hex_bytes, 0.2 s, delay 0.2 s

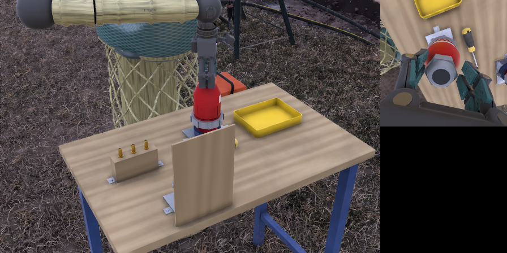R 43 691 1350, 1 100 0, -11 1 -99, 68. Base. Camera 913, -1 54 84, 100 2 0

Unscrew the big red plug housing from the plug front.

7F17FD8027F281BCD964E800800800
